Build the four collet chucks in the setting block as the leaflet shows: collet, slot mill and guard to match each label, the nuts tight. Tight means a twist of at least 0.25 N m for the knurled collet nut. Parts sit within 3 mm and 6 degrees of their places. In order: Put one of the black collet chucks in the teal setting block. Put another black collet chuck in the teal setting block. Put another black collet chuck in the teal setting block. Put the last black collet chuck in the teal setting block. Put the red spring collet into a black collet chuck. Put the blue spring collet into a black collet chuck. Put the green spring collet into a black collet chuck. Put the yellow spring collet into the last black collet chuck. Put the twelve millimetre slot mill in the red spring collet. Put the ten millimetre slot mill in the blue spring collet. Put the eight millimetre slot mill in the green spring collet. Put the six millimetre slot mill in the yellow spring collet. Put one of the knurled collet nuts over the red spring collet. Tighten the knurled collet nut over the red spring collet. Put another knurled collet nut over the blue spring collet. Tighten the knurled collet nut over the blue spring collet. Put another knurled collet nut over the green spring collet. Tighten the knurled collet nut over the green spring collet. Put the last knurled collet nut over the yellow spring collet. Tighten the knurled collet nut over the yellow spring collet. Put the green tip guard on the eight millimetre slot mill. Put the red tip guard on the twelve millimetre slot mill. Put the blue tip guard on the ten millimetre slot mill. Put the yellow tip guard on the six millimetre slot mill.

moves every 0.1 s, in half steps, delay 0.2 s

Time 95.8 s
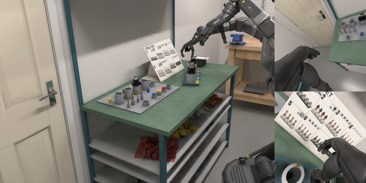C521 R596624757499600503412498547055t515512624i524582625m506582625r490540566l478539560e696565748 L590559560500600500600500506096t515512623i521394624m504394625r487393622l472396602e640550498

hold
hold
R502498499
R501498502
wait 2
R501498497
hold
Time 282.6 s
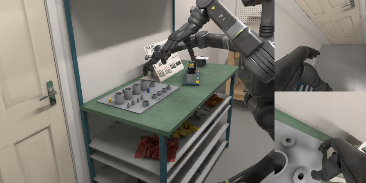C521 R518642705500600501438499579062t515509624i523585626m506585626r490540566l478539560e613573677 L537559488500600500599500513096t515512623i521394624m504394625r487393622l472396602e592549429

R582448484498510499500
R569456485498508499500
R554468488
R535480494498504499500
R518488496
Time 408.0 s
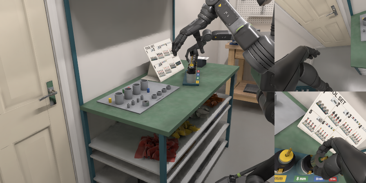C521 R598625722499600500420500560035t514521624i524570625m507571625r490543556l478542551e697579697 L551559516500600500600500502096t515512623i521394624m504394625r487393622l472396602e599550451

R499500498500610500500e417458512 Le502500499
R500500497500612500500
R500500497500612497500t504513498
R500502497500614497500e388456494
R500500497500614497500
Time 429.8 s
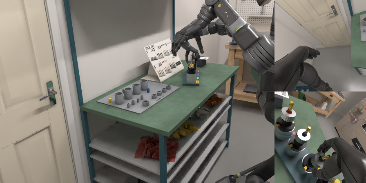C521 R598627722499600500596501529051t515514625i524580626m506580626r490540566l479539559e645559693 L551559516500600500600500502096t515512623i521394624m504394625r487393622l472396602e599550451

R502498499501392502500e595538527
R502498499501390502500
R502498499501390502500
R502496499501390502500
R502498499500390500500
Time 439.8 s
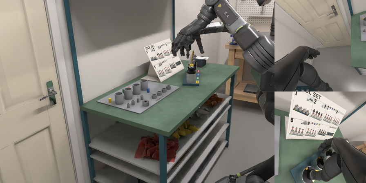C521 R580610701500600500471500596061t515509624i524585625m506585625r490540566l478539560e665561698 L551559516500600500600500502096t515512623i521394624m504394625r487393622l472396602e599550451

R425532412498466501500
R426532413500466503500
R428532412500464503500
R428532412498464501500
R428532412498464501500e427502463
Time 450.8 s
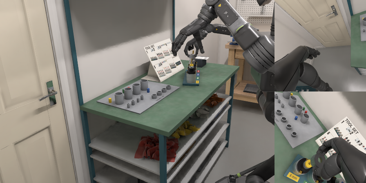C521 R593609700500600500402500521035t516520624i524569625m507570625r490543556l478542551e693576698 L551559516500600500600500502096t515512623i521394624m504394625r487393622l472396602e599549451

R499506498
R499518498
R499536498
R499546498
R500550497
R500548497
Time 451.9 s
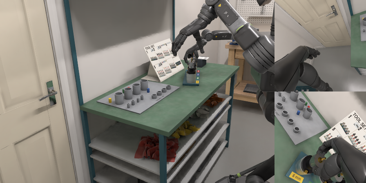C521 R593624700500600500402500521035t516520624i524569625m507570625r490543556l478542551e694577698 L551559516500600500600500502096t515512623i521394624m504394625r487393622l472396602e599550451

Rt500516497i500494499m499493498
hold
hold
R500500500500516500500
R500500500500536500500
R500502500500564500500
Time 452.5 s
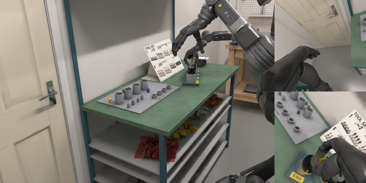C521 R593625700500600500402500522035t515520624i524569625m506570625r490543556l478542551e694577698 L551559516500600500600500502096t515512623i521394624m504394625r487393622l472396602e599550451

R500502500500584500500
R500502500500600500500
R498502501499608498500e416462510 Le502500499
R500502500500610497500
R500500500500612497500
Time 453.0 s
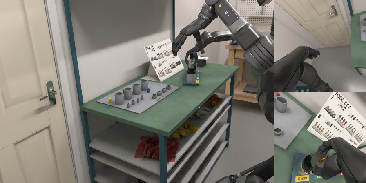C521 R593625700499600499436500577034t514520624i524569625m506570625r490543556l478542551e684573700 L551559515500600500600500502096t515512623i521394624m504394625r487393622l472396602e599549451

R500502500500614497500
R502502499500612497500e394464485
R502500499500612497500
R503500498499612498500
R502502496499614498500t504515497e423492477
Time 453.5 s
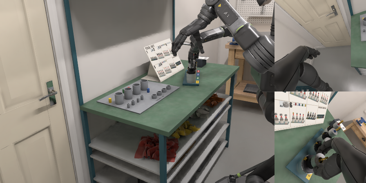C521 R593625701499600500526500597034t514520624i524569625m506571625r490543556l478542551e659564698 L551559516500600500600500502096t515512623i521394624m504394625r487393622l472396602e599549451

R502502496499614498500e429488475
R502500496499612498500
R500500497497612500500e454494480
R500502497498614501500
R499500496498614501500
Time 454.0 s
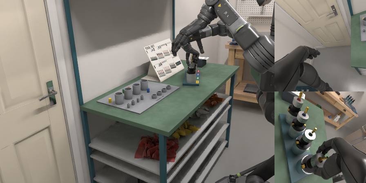C521 R593625701500600501591500542034t516521624i524569625m506571625r490543556l478541551e645562693 L551559516500600500600500502096t515512623i521394624m504394625r487393622l472396602e599549451

R499500496498612501500
R499502496498612501500t500514497i498492498e509512505
R499500496500612503500
R498500497500612503500
R498500497500612503500
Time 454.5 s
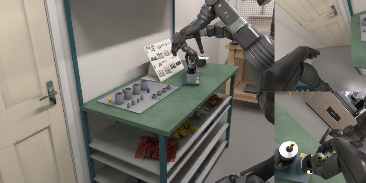C521 R593625700501600500586500449034t517521624i524570625m506570625r490543556l478541551e641565692 L551559516500600500600500502096t515512623i521394624m504394625r487393622l472396602e599549451

R498500497498614501500
R496500498500612503500
R496500498500612503500
R496500498500614503500
R497500500500612503500t499515497i499494499
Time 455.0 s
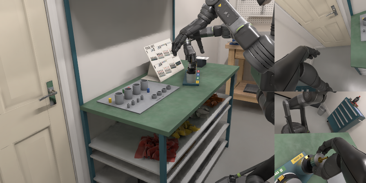C521 R593625700501600501498501400034t516520624i524569625m506570625r490543556l478542551e662568699 L551559516500600500600500502096t515512623i521394624m504394625r487393622l472396602e599549451

R497500500499582506500
R496500498499542506500
R496500498500512503500
hold
hold
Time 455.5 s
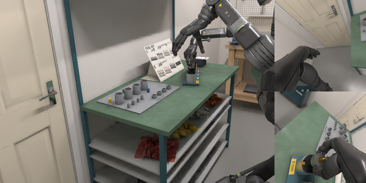C521 R593625700500600500437500423034t515520624i524569625m506570625r490543556l478542551e679571700 L551559515500600500600500502096t515512623i521394624m504394625r487393622l472396602e599549451

R497500500501494502500t500510498i499496499m500496499
R497500500501480502500t500502500i500499500m500499500
R497502500500444500500t500499500i500501500m500501500
R497502500500410500500t499499500i500501500m500502500
R496500501500390500500t499498500i500502500m500502500e386478485
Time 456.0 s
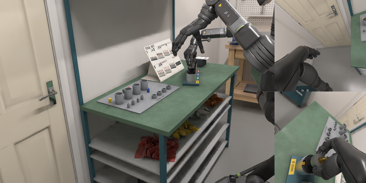C521 R593625700500600500440500420035t515519624i524569625m506570625r490543556l478541551e678571700 L551559516500600500600500502096t515512623i521394624m504394625r487393622l472396602e599549451

R497498500500384500500t499498500i500502500m500503500
R499496498501384502500t500494500i500508500m500508500r500499502l500499501
R500496497500384500500t500496500i500509500r500500504l500499504
R500496497500384500500t500498500i500507500r500499503l500499503
R502496499502384499500i500502500r500498506l501499505
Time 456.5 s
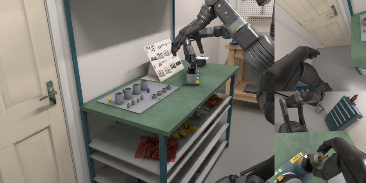C521 R593626700500600500523500403044t515515624i524574625m506575625r490543556l478541551e653568697 L551559516500600500600500502096t515512623i521394624m504394625r487393622l472396602e599549451

R502496499502384499500r500498505l501499504e461480480
R502496499500384500500i500499500r500499505l501499504
R502496499500386500500r500500502l500500502e492474493
R502496499500384500500r500500502
R502496499502388499500r500500501l500500501
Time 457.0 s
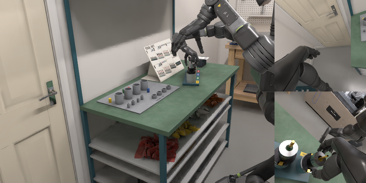C521 R592626700499600500594500466052t514513624i524580625m506580625r490540564l479539558e641564692 L551559516500600500600500502096t515512623i521394624m504394625r487393622l472396602e599549451

R502498499502388499500
R502498499500386500500e545484515
R503498500500388500500
R503496500500386500500
R502498499500388500500
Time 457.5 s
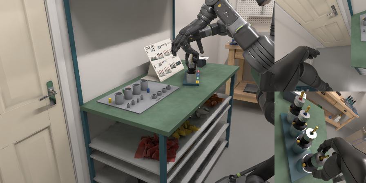C521 R592626700500600500574500568052t514513624i524580625m506580625r490540566l479539560e650559694 L551559516500600500600500502096t515512623i521394624m504394625r487393622l472396602e599549451

R502498499500386500500
R502498499500388500500
R502498499500388500500
R502498499501388502500
R503498500500390503500
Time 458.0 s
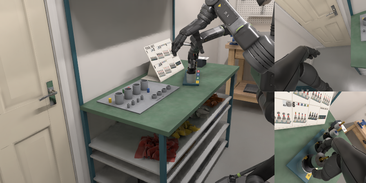C521 R592626700500600500494500600052t514513624i524580625m506580625r490540566l479539560e668564699 L551559516500600500600500502096t515512623i521394624m504394625r487393622l472396602e599549451

R501498502498390501500
R501498502498398501500
R501498502498404501500
R500498503500424503500
R497498502500458503500
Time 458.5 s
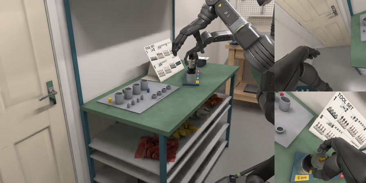C521 R593625700501600500415501553052t514513624i524580625m506580625r490540566l479539560e691576699 L551559516500600500600500502096t515512623i521394624m504394625r487393622l472396602e599549451

hold
hold
hold
R502498499
Rt501502500i500498500m501498500
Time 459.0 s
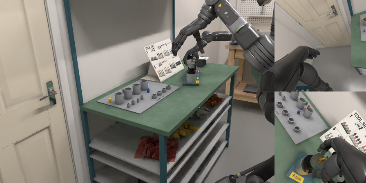C521 R593625700499600500402499521052t514513624i524580625m506580625r490540566l479539560e695578698 L551559516500600500600500502096t515512623i521394624m504394625r487393622l472396602e599549451

Rt501505500i500495500m501495500
Ri500495500m500495500
Rt500505500i500495500m500495500
Rt500504500i500495500m500495500
Rt500504500i500495500m500495500
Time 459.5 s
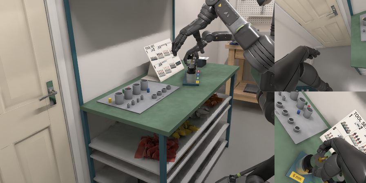C521 R593625700499600500402499521043t515517624i524575625m506575625r490540566l479539560e695578698 L551559516500600500600500502096t515512623i521394624m504394625r487393622l472396602e599549451

Rt500499500i500495500m500495500
Rt499500500i500499500m500499500
Rt500506499i499498499m500497499r500500499l500500499
Rt501513498i499496499m500495498r500500497l501500497
R502498499500504500500t501516497i499494499m500493498
R500500497500532500500r500500497l501501497
R499500498499566498500t501515497i499492498m499492497r500500497l501500498
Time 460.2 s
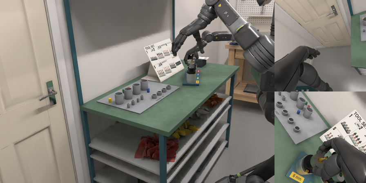C521 R593625700500600500402500521036t515520624i524570625m506571625r490540565l479539558e695578698 L551559516500600500600500502096t515512623i521394624m504394625r487393622l472396602e599549451

R499500498499590498500l500500498
R499500498502602499500r500500497l500500498
R499498498502608499500
R499498498500612500500m500492498r500501497l500501498
R499498498500616500500e386448498
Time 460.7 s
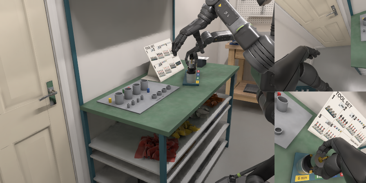C521 R593625700500600499428500570034t514521624i524570625m506571625r490540560l479540555e689575699 L551559516500600500600500502096t515512623i521394624m504394625r487393622l472396602e599549451

R500498497500616497500
R500498497500616497500t503514497i499493499r500501498l500501498
R500500497500616497500
R500498497499616498500
R499500496499616498500r499501499e418484473
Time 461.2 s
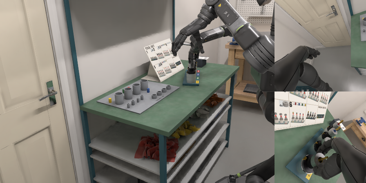C521 R593625701499600500518500598034t514521624i524570625m506571625r490541557l479541552e663565699 L551559516500600500600500502096t515512623i521394624m504394625r487393622l472396602e599549451

R498500497499618498500
R498498497500618500500e443492476
R498500497498616501500
R499500498498616501500e469504486
R499500498497614502500
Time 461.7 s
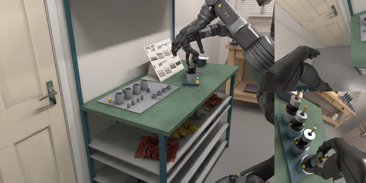C521 R593625701500600501592499538034t515521624i524570626m506571625r490542556l478541551e644562693 L551559516500600500600500502096t515512623i521394624m504394625r487393622l472396602e599549451

R498498497498616501500
R498498497498616501500
R499500498500616503500e531510516
R499500498500616503500
R499498498500616503500
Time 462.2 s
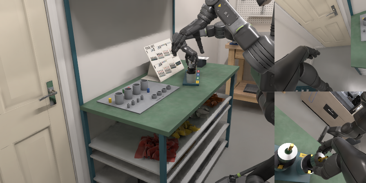C521 R593626700501600501582499443034t516522624i524571626m506571625r490542556l478541551e641566692 L551559516500600500600500502096t515512623i521394624m504394625r487393622l472396602e599550451

R499500498500616503500
R499500498500616503500
R500498500500616503500
R500498500500616503500
R499498498498600501500
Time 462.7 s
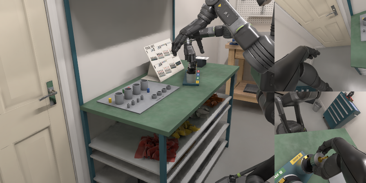C521 R593626700501600501497501400034t516521624i524570626m506570625r490542556l478541551e660568698 L551559516500600500600500502096t515512623i521394624m504394625r487393622l472396602e599549451

R499498498498558501500
hold
hold
hold
R499498498500494500500t500512498m501494498r500501500
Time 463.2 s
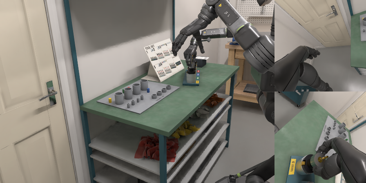C521 R593626700500600499436499423034t516521624i524570626m506570625r490542556l478541551e679572700 L551559516500600500600500502096t515512623i521394624m504394625r487393622l472396602e599549451

R499498498500480500500t500505499i499497499m500498499
R499500498502446499500t500499500i500501500m500501500r500499500
R500500500503412500500i500501500r500499500
R499500498500390500500t499498500i500501500m500502500e389478486
R499498498500384500500t499498500i500502500m500502500
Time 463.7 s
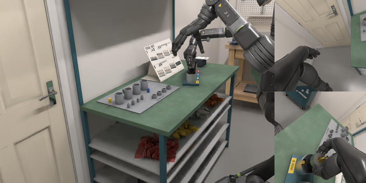C521 R593626700500600500449500414036t516520624i524571625m506571625r490543556l478541551e674571700 L551559516500600500600500502096t515512623i521394624m504394625r487393622l472396602e599549451

R499498498502386499500t499496500i500504500m500505500
R502498499502386499500t500495500i500508500m500507500r500498503l501498503
R503498498502386499500i500506500r500499506l500498505
R502496499502386499500t500498500r500499505l500499504e440488476
R502498499502386499500l500500502
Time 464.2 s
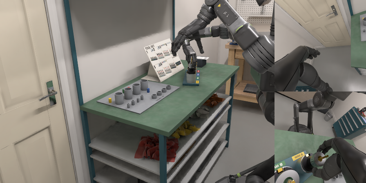C521 R593626701499600500542500409046t515515624i524577626m506577625r490541557l478541551e649567695 L551559516500600500600500502096t515512623i521394624m504394625r487393622l472396602e599549451

R502496499502386499500i500499500m501500500r500500502l500500503e476474486
R502496499502386499500r500500502
R502496499502386499500r500500502
R502500499502386499500r500500502l501500502
R502498499500388500500r500500502e534480511
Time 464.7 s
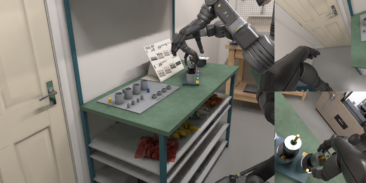C521 R592626700500600500600500495051t515513624i524580626m507580625r490540563l478539558e641562691 L551559516500600500600500502096t515512623i521394624m504394625r487393622l472396602e599549451

R502498499500386500500r500500502
R503498498500386500500
R503498498500386500500
R502498499500388500500
R502498499500388500500
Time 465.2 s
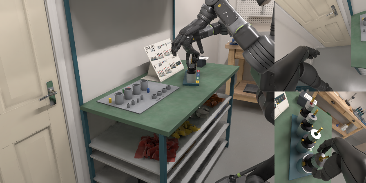C521 R592626700500600500567500575051t515513624i524579626m507580625r490540566l479539559e650559694 L551559515500600500600500502096t515512623i521394624m504394625r487393622l472396602e599549451

R502498499500386500500
R502498499498386501500
R502498499500386503500
R501498502501390502500
R501498502501392502500
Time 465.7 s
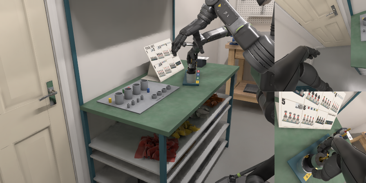C521 R593626700501600499474501597051t515513624i524579626m507580625r490540566l479539559e674566700 L551559516500600500600500502096t515512623i521394624m504394625r487393622l472396602e599549451

R501498502498398501500
R500498500498404501500
R498498501500424503500
R498498501500460503500
R498498501
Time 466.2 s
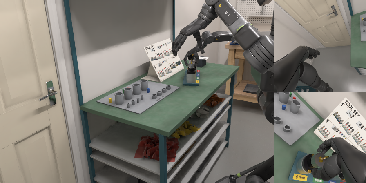C521 R593626700501600500408500539051t515513624i524579626m507580625r490540566l479539559e694577698 L551559516500600500600500502096t515512623i521394624m504394625r487393622l472396602e599549451

hold
hold
hold
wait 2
R502500499499498498500
hold
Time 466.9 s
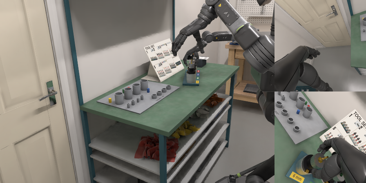C521 R593626700499600500402499522051t515513624i524579626m507580625r490540566l479539559e695578698 L551559516500600500600500502096t515512623i521394624m504394625r487393622l472396602e599549451

hold
hold
Rt500505500i500495500m500495500
hold
Rt500505500i500494500m500495500
Rt500504500i500494500m500495500
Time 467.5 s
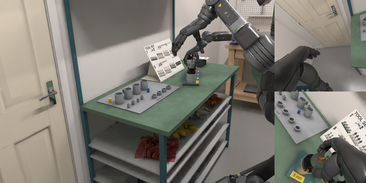C521 R593626700500600500402500521046t515516624i524577626m507577625r490540566l479539559e695578698 L551559516500600500600500502096t515512623i521394624m504394625r487393622l472396602e599549451

Rt500504500i500494500m500495500
Rt499500500i500494500m500495500
Rt500502499i499497499m500499499
Rt500508499i499495499m500497499r500500498l500500499
Rt501514498i499494498m499495498r500500497l500500497
Rt501515497i499493498m499494498l501500497
R500498500500516500500t501515497i499491498m500493498r500500497
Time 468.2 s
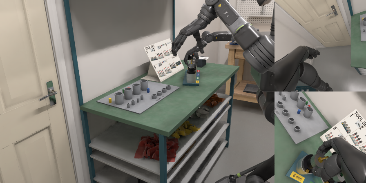C521 R593626700500600500402500521036t515519624i524570626m507571625r490540565l479539559e695578698 L551559516500600500600500502096t515512623i521394624m504394625r487393622l472396602e599549451

R500498500500550500500r500500497l501501498
R500498500502580499500l500500498
R499498498502596499500r500500497l500500498
R499498498500604500500l500500498
R499500498500612500500r500501497l500501498
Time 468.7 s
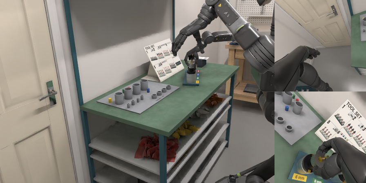C521 R593626700500600500413500549035t515521624i524570626m507571625r490540561l479540555e693577698 L551559516500600500600500502096t515512623i521394624m504394625r487393622l472396602e599549451

R499500498500614500500e392450502
R499498498500616500500
R502498499502616499500t503514498m499492498r500501499l500501498
R502500499500616497500
R500500497499616498500
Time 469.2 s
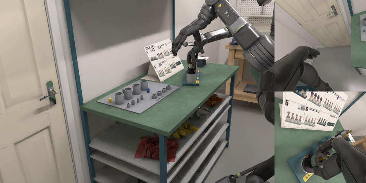C521 R593626701499600500489500599035t514521624i524570626m507571625r490541558l479541553e671567700 L551559516500600500600500502096t515512623i521394624m504394625r487393622l472396602e599549451

R500500497499614498500m500493498r499501499
R500500497500614500500e429484475
R500498497500614500500
R500498497500616500500
R500500497498616501500e463506486
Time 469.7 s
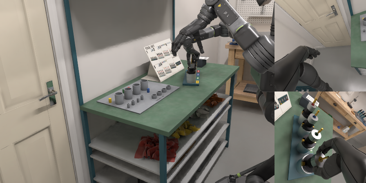C521 R593626701500600500577500563035t515521624i524570626m506571625r490542556l478542551e649563695 L551559516500600500600500502096t515512623i521394624m504394625r487393622l472396602e599549451

R499500498498616501500
R499498498501616502500
R499500498500614500500e505514503
R499500498500616503500
R500500500501614502500
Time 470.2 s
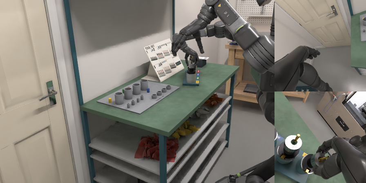C521 R593626700500600500595500469035t516521624i524570626m507571625r490542556l478542551e641565691 L551559516500600500600500502096t515512623i521394624m504394625r487393622l472396602e599549451

R500500500500614500500
R500500500498614501500
R500500500500614503500
R500500500501616502500
R500500500500616500500
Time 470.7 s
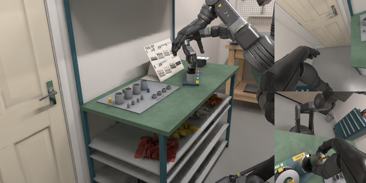C521 R593626700500600500516500401035t516521624i525571626m507571625r490542556l478542551e657568698 L551559516500600500600500502096t515512623i521394624m504394625r487393622l472396602e599549451

R500500500498612501500
R499498498498580501500
R499498498500538503500
hold
hold
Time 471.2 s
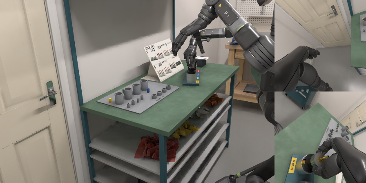C521 R593626700500600500439500421035t516521624i524570626m507571625r490542556l478542551e678572700 L551559515500600500600500502096t515512623i521394624m504394625r487393622l472396602e599549451

hold
R499500498500492500500t501509498i499495499m500496499
R500500500500480500500t500502500i500499500m500499500
R500500500502448499500t500499500i500501500m500501500
R500500500502414499500t499499500i500501500m500502500e411478494
